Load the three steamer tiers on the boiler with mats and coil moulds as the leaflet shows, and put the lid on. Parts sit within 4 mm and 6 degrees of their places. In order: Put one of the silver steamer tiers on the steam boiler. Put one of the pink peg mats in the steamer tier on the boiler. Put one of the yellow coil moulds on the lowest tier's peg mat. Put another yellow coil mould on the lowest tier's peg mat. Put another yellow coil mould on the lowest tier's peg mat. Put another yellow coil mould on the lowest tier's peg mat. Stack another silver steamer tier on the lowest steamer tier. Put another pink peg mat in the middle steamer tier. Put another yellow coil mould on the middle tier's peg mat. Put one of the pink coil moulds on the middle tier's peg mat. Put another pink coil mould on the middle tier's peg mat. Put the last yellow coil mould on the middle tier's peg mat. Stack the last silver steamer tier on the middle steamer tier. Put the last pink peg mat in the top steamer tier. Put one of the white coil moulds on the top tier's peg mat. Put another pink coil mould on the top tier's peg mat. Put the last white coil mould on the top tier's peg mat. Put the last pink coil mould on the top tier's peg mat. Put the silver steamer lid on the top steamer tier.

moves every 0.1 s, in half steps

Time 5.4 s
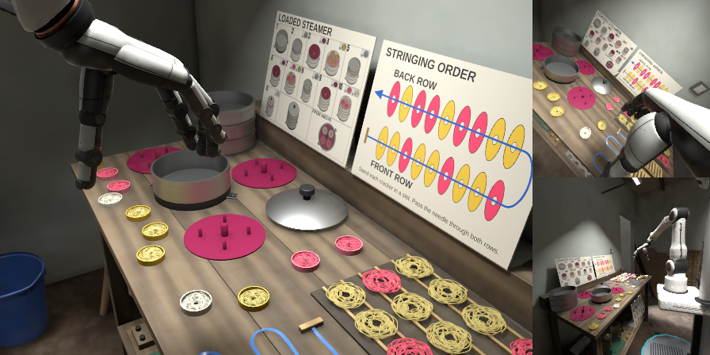C527 R454569408500600500575500566136t521485675i530648677m506649678r482650673l460647646e341484427

hold
B497496500
B489487500
B482478500
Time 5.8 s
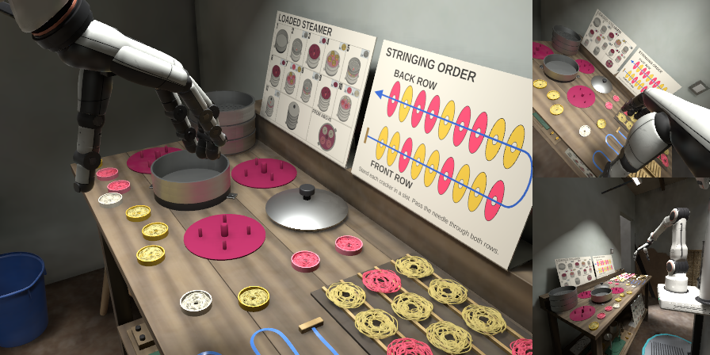C527 R454569405500600499575501566136t521485675i530648677m506649678r482650673l460647646e341484424

B481477500
B488485500
hold
hold
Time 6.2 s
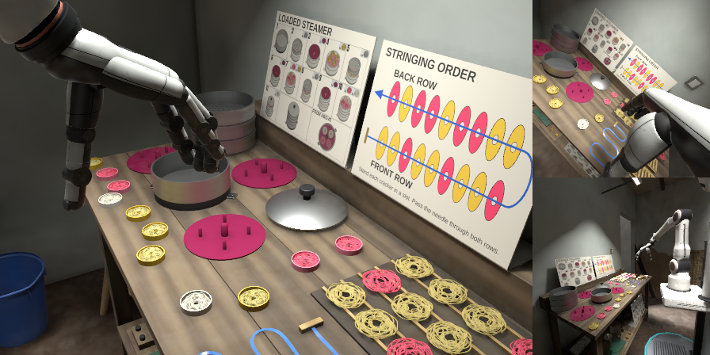C527 R454569397500600500575500566136t521484675i530648677m506649678r482650673l460647646e342484415

R499498506
hold
hold
R500500500
hold
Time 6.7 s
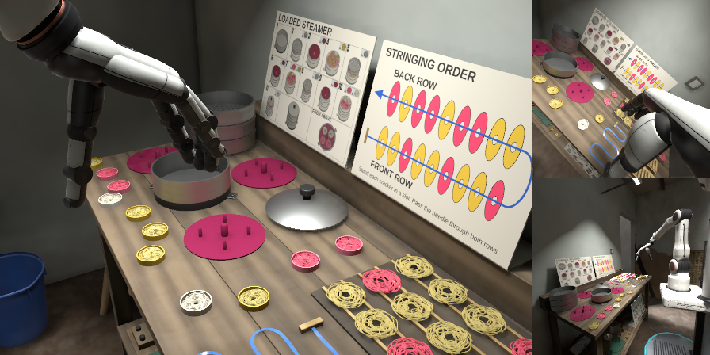C527 R454569397500600500575500566136t521484675i530648677m506649678r482650673l460647646e342484415

hold
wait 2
Ri501500500m501500500r500485502l500497502
Ri503500500m502500500r501441491l502469509
Ri503500500m503500500r502417458l509424494
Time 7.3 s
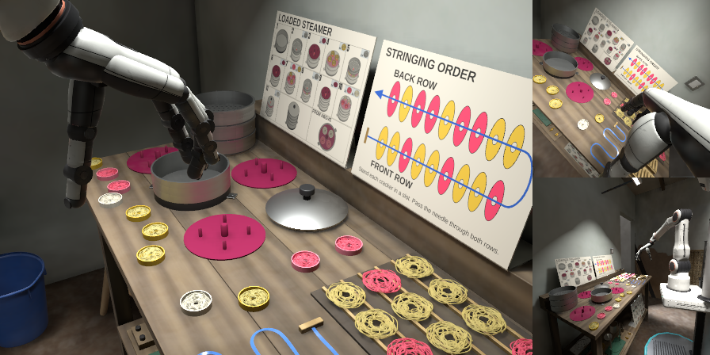C527 R454569397500600500575500566136t521485675i532648677m507649678r483605669l462624654e342484415

Rr503432425l510415454
Rr502471436l506448436
Rl501487452
Rl500502483
